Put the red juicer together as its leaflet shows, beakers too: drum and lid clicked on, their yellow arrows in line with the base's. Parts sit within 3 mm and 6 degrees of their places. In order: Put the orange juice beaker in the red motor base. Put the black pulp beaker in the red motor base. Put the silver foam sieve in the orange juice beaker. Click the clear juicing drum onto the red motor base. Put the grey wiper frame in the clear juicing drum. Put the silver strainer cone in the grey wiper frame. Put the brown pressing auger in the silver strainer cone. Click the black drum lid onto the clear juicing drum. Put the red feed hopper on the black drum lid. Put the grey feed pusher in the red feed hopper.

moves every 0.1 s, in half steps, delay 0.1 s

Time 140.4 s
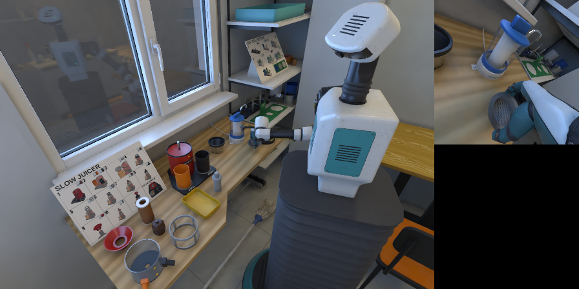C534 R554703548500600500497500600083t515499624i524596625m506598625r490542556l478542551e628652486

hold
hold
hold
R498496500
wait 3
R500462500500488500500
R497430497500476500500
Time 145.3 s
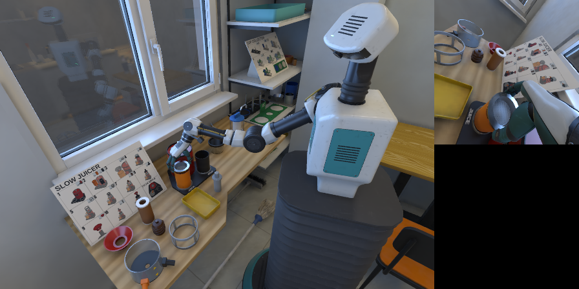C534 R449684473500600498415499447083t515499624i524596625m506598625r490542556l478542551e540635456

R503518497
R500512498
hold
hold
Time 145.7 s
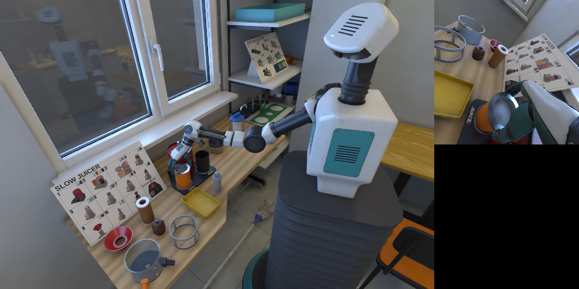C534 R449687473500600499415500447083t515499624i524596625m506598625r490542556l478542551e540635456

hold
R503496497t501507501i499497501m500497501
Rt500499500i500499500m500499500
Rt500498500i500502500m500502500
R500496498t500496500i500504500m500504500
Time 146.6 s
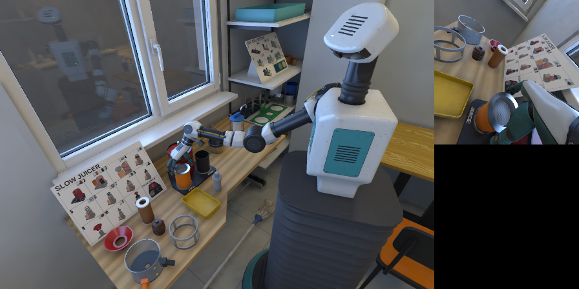C534 R449687473500600499415500447096t515488623i524606624m506607625r490540559l479539554e540635456

R503496497r500500503l500500503
R505496495t500501500r500500502
Rr500500502l500500502
Rr500500502
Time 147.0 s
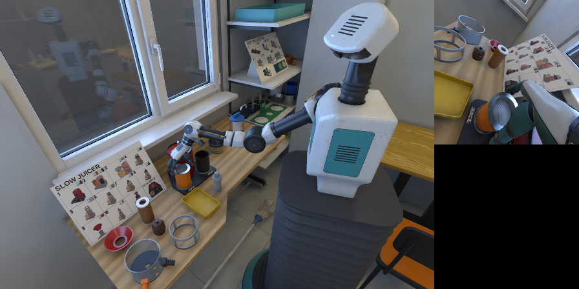C534 R449687473500600499415499447096t515487623i524606624m506606625r490540563l479539557e540636455

Rr500500502l500500502
Rr500500502
hold
R501480496
R501450496500502500500
R499432496500508500500
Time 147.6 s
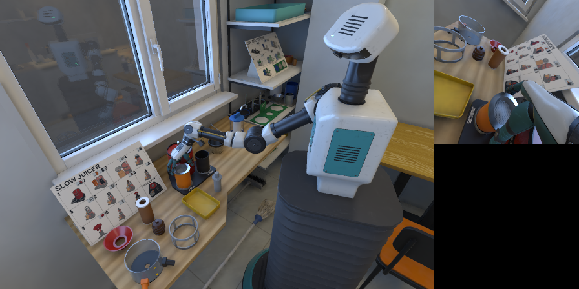C534 R449686473500600499415500447096t515488623i524606624m506606625r490540566l478539560e540636455

R494438490502516500500
R492460488502518500500
R496480491
hold
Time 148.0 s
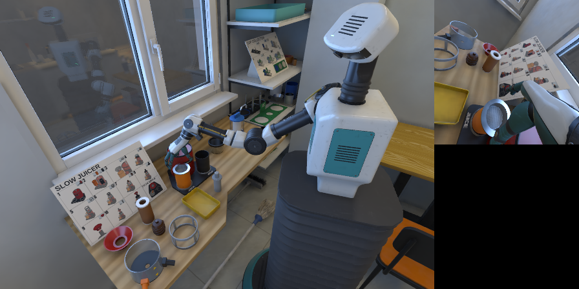C534 R448676472500600500411500454096t515488623i524606624m506606625r490540566l478539560e540636453

hold
R500496498
hold
Rt500497499i499504498m500502499r500500501
Rt499489495i499513493m499508495r499502515l501499505
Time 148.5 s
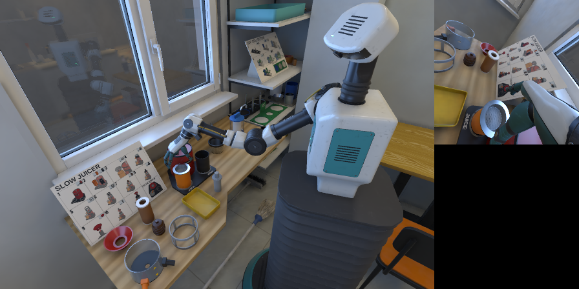C534 R448675472500600500410500456096t515488623i524606624m506606625r490540566l478539560e540637452

Rt499483490i498519488m499515491r497524541l499507530
Rt503480486i498520486m498515489r496566544l494541544
Rt503486489i499513488m498515489r498579522l489578522
Rt500493493m499510491r501559498l492575492
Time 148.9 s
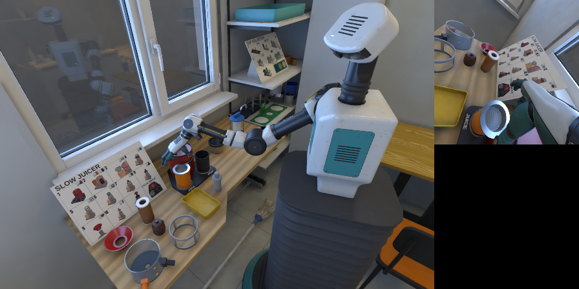C534 R448675471500600500410500456096t516468611i521625612m505622615r486585616l474563603e540637452

Rt497498497m500506495r501528489l496542480
Rt498500499m500502498r500512493l501512489
Rr500506496l501504495 B500500501
B500503508
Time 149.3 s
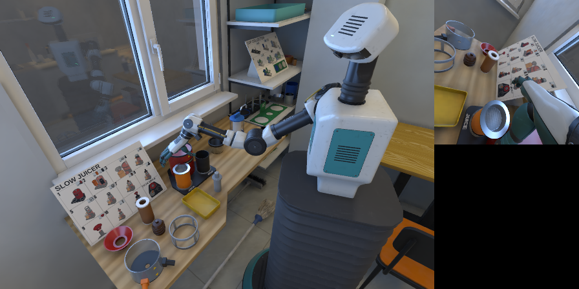C534 R448675471500600500410500456096t515464606i521630607m504630608r487629605l469623586e540637452

B500508521
Rt500499500 B500514536
B499518550
B499523562
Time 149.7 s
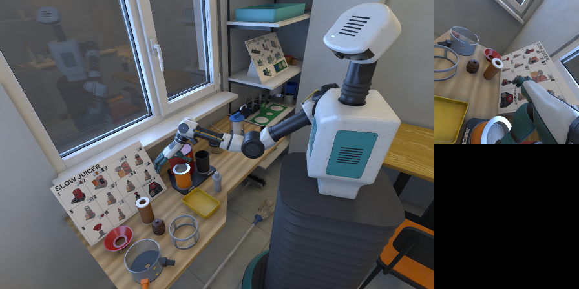C534 R442675458500600499414499450096t515464607i521630607m504630608r487631604l469625583e536637446

B498526571
B498527574
B498528576
B498527573
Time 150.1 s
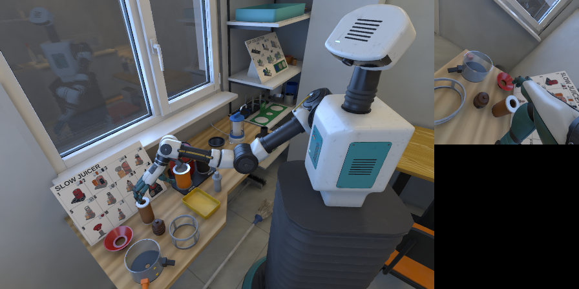C534 R430675415500600500426500433096t515463607i522630607m504630608r487631604l469625583e525637425

B498525568
B499521558
B499517546
B500512532
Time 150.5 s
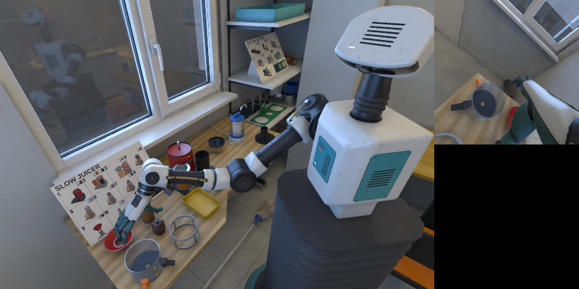C534 R427675379500600500438500422096t515463607i522630607m504630608r487631604l469625583e519637401

B500506517
hold
hold
hold
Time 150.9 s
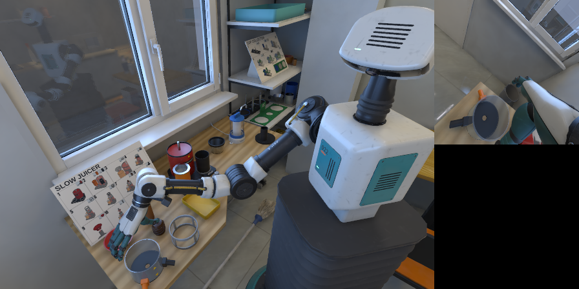C534 R427675366500600500443500418096t515463607i522630607m504630608r487631604l469625583e517637393

R502496498
hold
hold
hold
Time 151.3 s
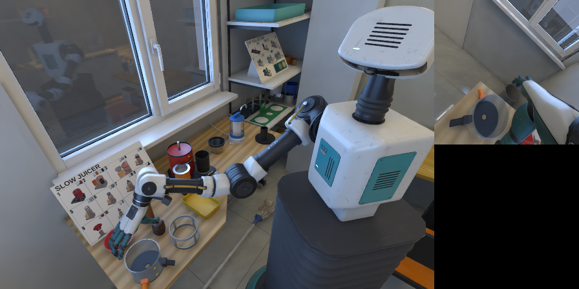C534 R427675366500600500443500418096t515463607i522630607m504630608r487631604l469625583e517637394

hold
R499512496500510500500
R495528493500520500500
R494544488500528500500
R492546488502532500500
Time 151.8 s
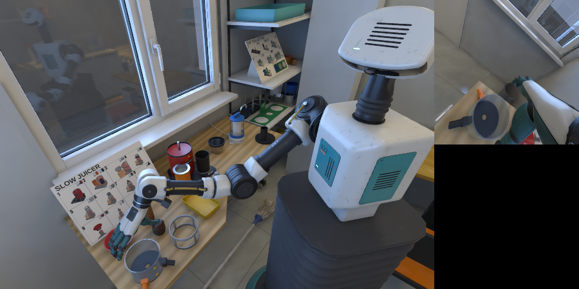C534 R427678366500600499438500422096t515463607i522630607m504630608r488631604l469625583e518637393

R494552488502534500500
R494552490500536502500
R497548493500532502500
R501538496500526500500
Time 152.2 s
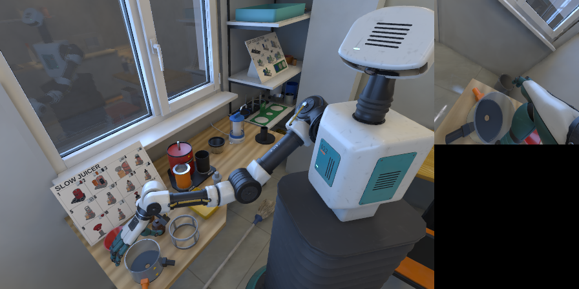C534 R425688364500600500422500437096t515463607i521630607m504630608r488631604l469625583e521639390

R503520497
hold
R502498500502500502500
R502496500
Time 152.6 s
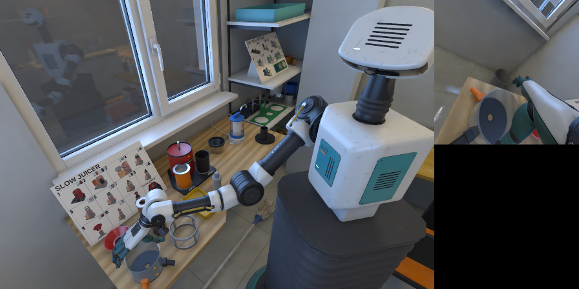C534 R425694363500600500415500447096t515463607i521630607m504630608r488631604l469625583e522640389

hold
R502502498t500502501i500498501r500496504l501497504
R502516498t500506504i499496503m500498501
R500528500t500502501i500499501m500499500
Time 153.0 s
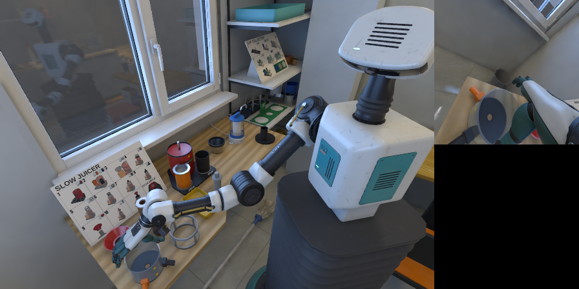C534 R425694364500600500415500447096t515464607i521629608m504630608r488630605l470624584e523640388

R500532500t500506504i500497502m500498501
R500524500t500500501i500499501m500497503
Rt500502502i500497502m500500501
Rt500498499i500500501m500499502
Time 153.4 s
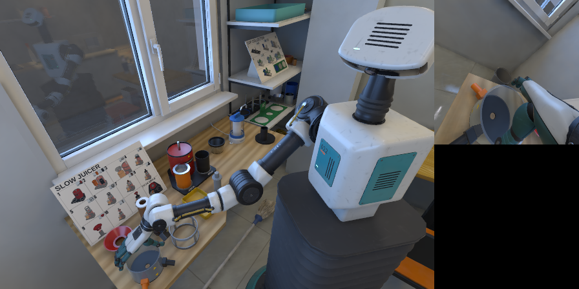C534 R425700364500600500415500447096t515469611i521626610m504628610r488627608l470622587e522640389

Rt500504502i500498501m500499500
Rt500500501i500496503m500495504r500495504l501495505
Rt500507506i500488509m500488509r500487509l501489510
Rt500509507m500489509r500487509l501489509
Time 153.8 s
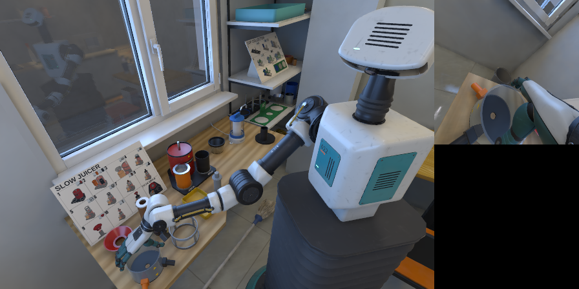C534 R424700364500600500415500447096t515470612i521623612m504626612r488626609l471620589e522640389

Rt500506504i500489507m500488508r500489507l501491507
Rt500500499i500497501m500501499r500498501l500499501
Rt500502500i500496501m500502497
Rt500505502i500493502m500499499r500499500l500499501
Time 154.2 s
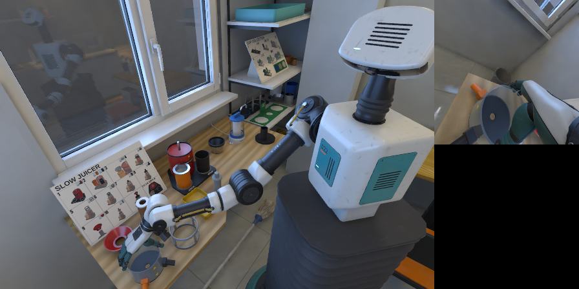C534 R424700364499600500415499447096t515472614i521616619m504616620r488613619l472609599e522640389

Rt500509505i500492504m500496502r500499500l500497503
Rt499508503i499491504
R502498498t499508503i499490505m500496502
Ri499488505m500495502r500498501
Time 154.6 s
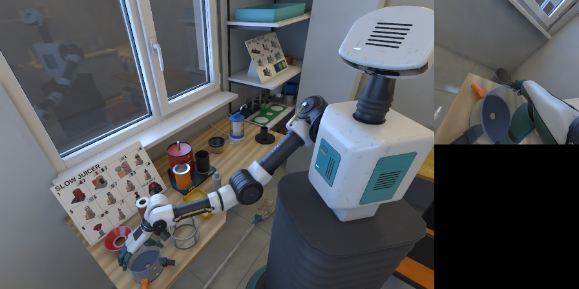C534 R424700364500600500415500447096t516476617i522617618m504617619r488613618l471608600e522640389

Rt498506502i499486506m500493502
R500496498
R500492498t497508503i499485506r501496501
R502484498
R502476498t497510504i499484506m501493502
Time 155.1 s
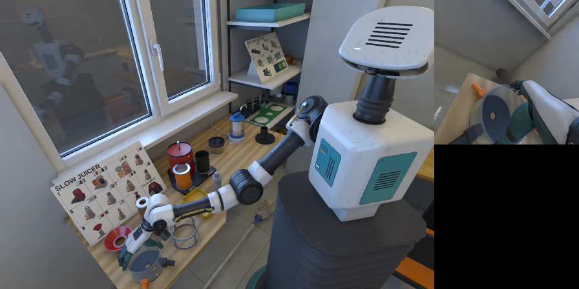C534 R425700364500600500415500447096t516478617i521618618m504617619r487613618l472606601e522640389

R502464498t497512504
R502458498
R502466498
hold
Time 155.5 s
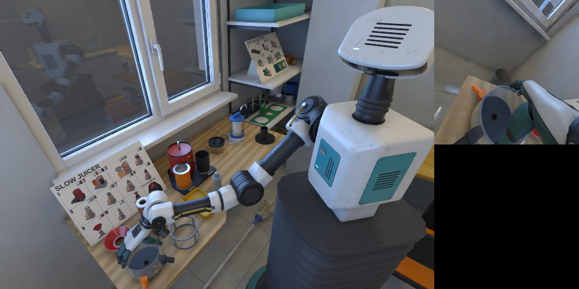C534 R425695364500600500415500447096t515476617i522616619m504616620r488613618l472606601e523641389

hold
hold
hold
R497464514
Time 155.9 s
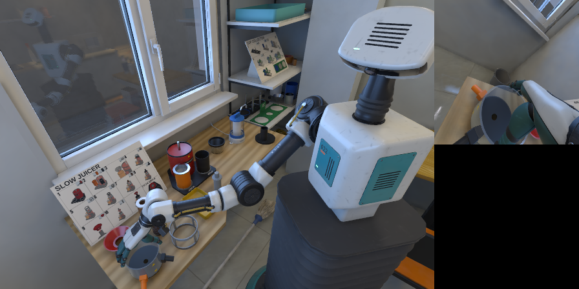C534 R425693364500600500415500447096t515476617i522616619m504616620r488613618l472606601e523640389

R494432527t499512504r500496502
R488400542
R489394547500498500500
R488388555r501494502
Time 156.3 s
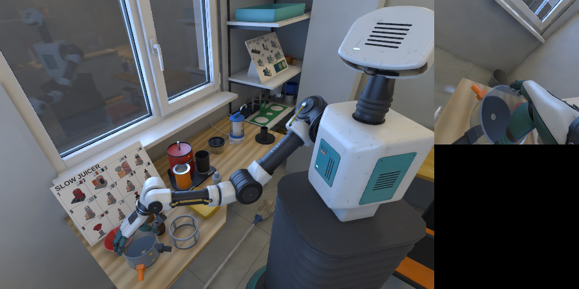C534 R423681370500600500415500447096t515476617i521616619m504616620r487613618l472606601e522640390

R488392561
R496404573500498498500
R502414584
R509428598
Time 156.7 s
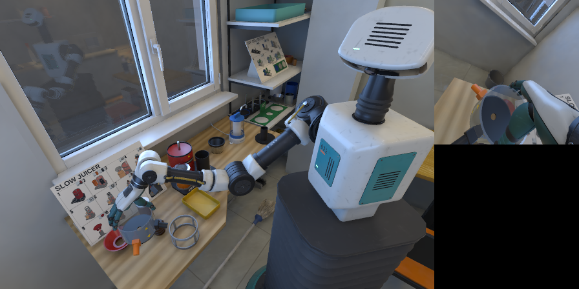C534 R421662382500600500416500446096t516476617i522616619m504616620r488612618l472606601e516637397

R514438604t497511503
R519450609
R521456609
R522462612
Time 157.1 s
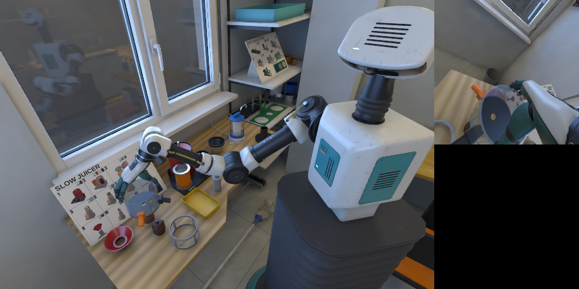C534 R423651403500600500416500446096t516477617i522616619m504616620r488612618l472606601e514636411

R524466612500502500500t497510503m501493501r501493503
R526470614
R526474614
R527476617t496509503r501491503
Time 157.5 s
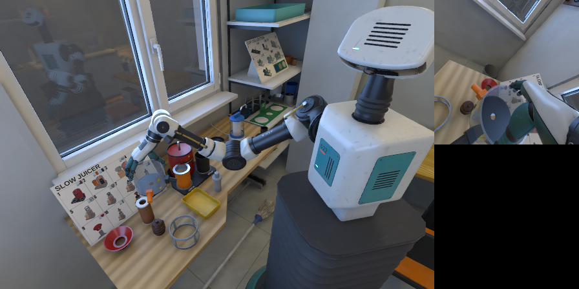C534 R427646425500600500416500446096t516477617i522616619m504616620r488612619l472606601e515636429

R527478617498502500500
R529480615
R528484613500502500500
R528484615
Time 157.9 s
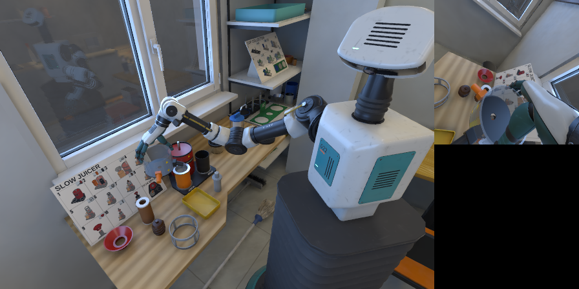C534 R432643448500600499415500447096t515476617i521616619m504616620r488612619l472606601e520632449

R528484615500502500500
R529484615500502500500
R529484615
R530484613500502500500
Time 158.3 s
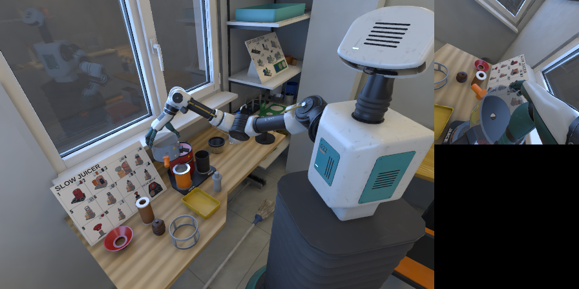C534 R437641471500600500415499448096t515476617i522616619m504616620r488612619l472606601e526625464

R529484615
R529486615500502500500
R526492610498502500500
R521512579495502497500
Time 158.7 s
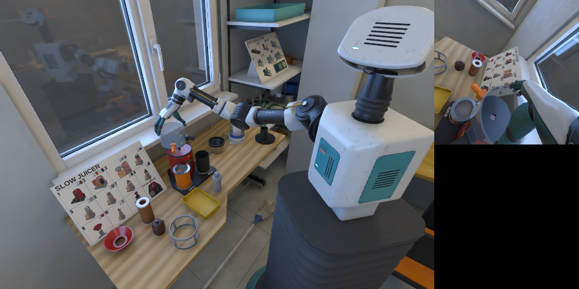C534 R442639494500600499414499449096t515476617i521616619m504616620r488612619l472606601e528616472

R513528542491500494500
R508526512
hold
hold
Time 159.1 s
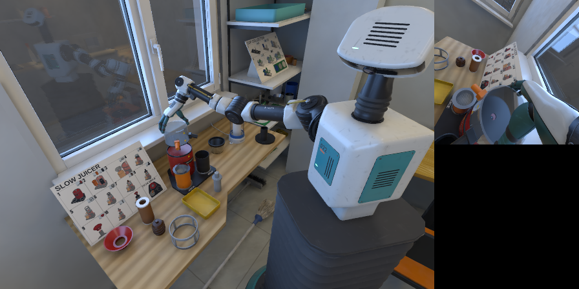C534 R443644503503600494414499449096t515476617i522616619m504616620r488612619l472606601e523607471

R507494495i498486505m501493502r501490503
hold
hold
R505504495503500503500
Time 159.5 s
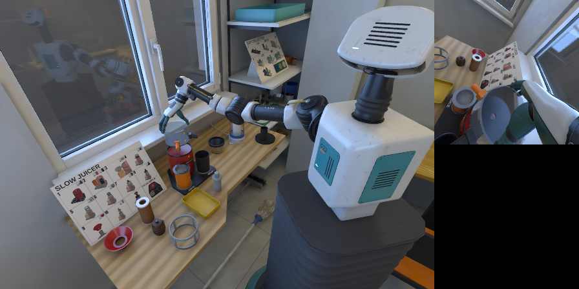C534 R443644503502600495414499449096t515476617i521616619m504616620r487611619l472606601e523608471

R506514493505500503500
R507520495
R507522495502500502500
R505530495
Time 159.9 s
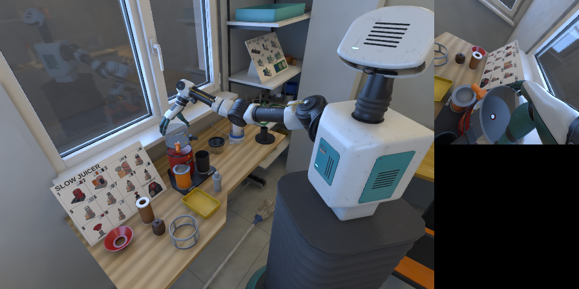C534 R443647503501600497414499449096t515476617i521616619m504615620r487611619l472606601e526611472

R505540495
R505542497
R505538497
R505528497
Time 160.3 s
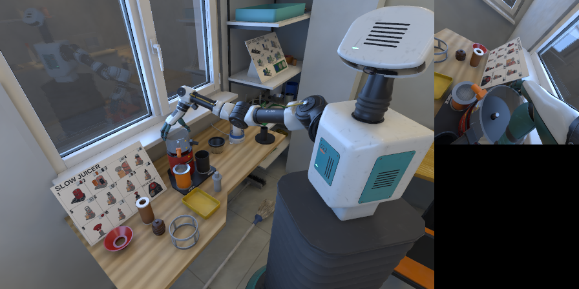C534 R443656503501600497414499449096t515476617i521616619m504615620r487611619l472606601e527614472

R505518495
R505508495
hold
hold
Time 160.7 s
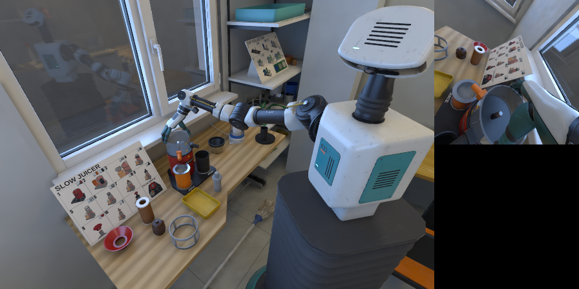C534 R444659502500600497414499449096t516476617i521616619m504615620r488611619l472606601e527615471

R505510497t495513504i498484505m500492502r502490503
R505518497t495522506i498480506m500489502r502489503
R505526497t495523506i498479506
R503534497
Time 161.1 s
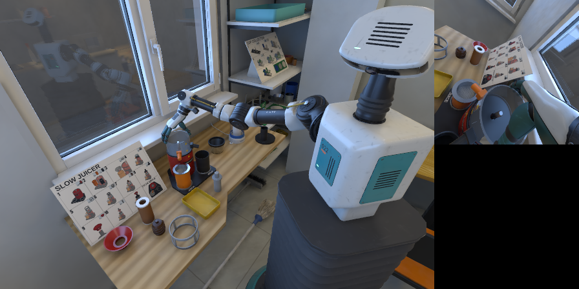C534 R444660502500600498414498449096t516476617i521616619m504615620r488611619l472606601e526615471

R503534497t500532508i499479507m500490502r500494502
hold
R502520498
R503508497
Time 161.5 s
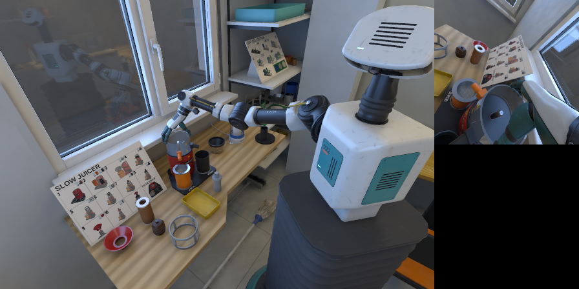C534 R444660503499600498414498449096t517477617i522616619m504616620r488612619l472606601e525614470

R503496497
R503488497
R503488497
R503488497
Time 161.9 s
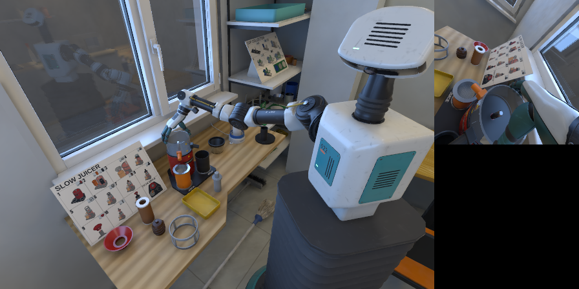C534 R444660503501600497414499448096t517477617i522616619m504615620r488612619l472606601e526615471

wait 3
R503494497t500518506i499490504m500495501r500497501l500501500
R503496497t500501500i500500501m500501500r500501500
Rt500498499i500502499m500502499r500502499l500502499
R503496497t505495497i500503498m500504497r500504497l500504497
Rt499492494i499508492m500509491r500511492l499514488
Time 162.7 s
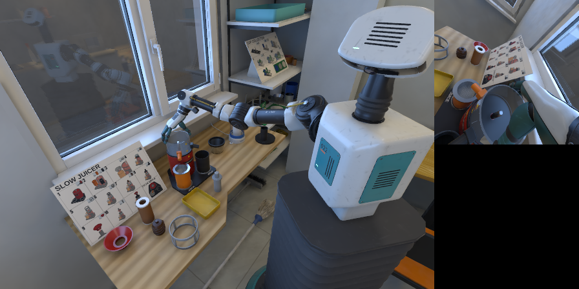C534 R444660503500600497414499448096t518476617i522619618m504617620r488613619l472607601e526615471

Rt497488486i499514485m500511490r500513489l498516485
Rt495492490i499511487m500509492r500509492
Rt497497496i500504495r500508493
Rl499503496
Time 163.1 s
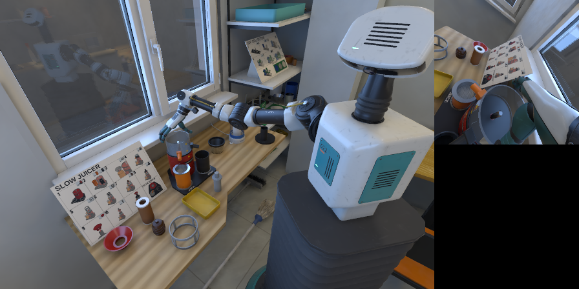C534 R443660503501600497414499449096t515464606i521630606m504628609r487626608l470622587e526615471

R508494494i500499502
Ri500499501
R507496495
hold
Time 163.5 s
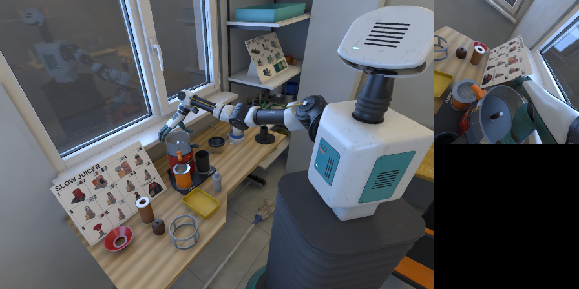C534 R444660502500600497414499449096t515463606i521630607m504630608r487631604l470624585e527615471

hold
hold
R505462495502500500500
R506434491503500503500
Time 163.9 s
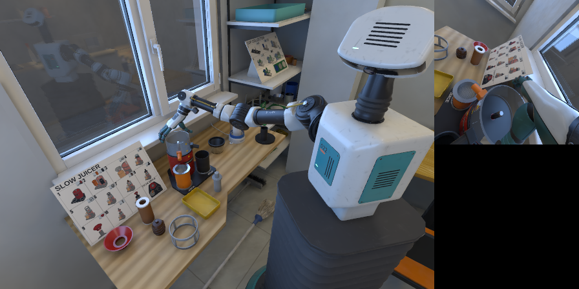C534 R444660502501600497414499449096t515463606i521630607m504630608r487631604l470624585e527616471

R511434468
R516462438502500502500
R518482418502500500500
R520488402
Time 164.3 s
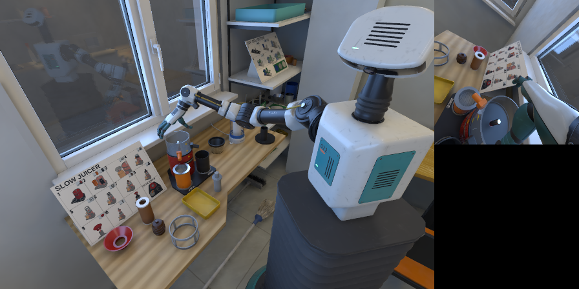C534 R445650495499600499414499449096t515463606i521630607m504630608r487631604l470624585e534618476

R521490388
R522492392498498500500
R519494408
R512494445
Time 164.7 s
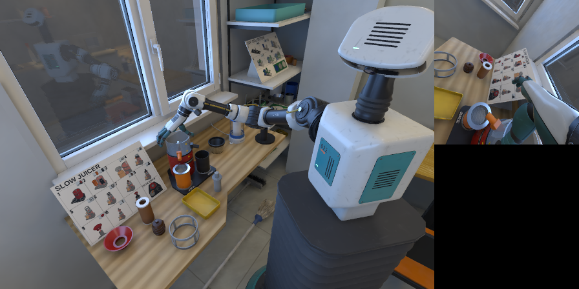C534 R449649476499600500414499448096t515463606i521630607m504630608r487631604l470624585e544622480

R506496475
hold
hold
hold
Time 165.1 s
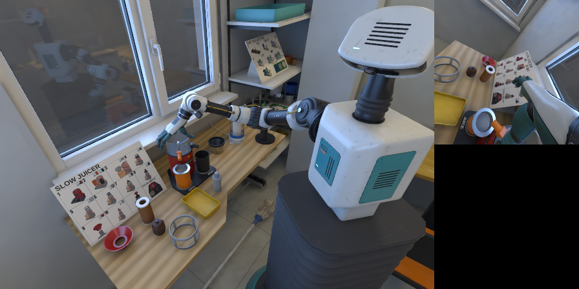C534 R450649471499600499415499448096t515463606i521630607m504630608r487631604l470624585e546623481

hold
R500496498
R498498500
hold
hold
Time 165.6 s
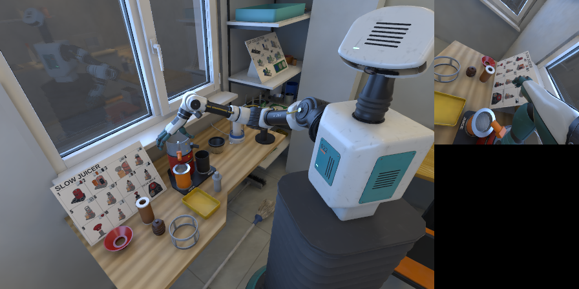C534 R450649471499600499415499448096t515463606i521630607m504630608r487631604l470624585e546624480

R500496498
hold
hold
Rt500501502i499498503m500496502r500499500
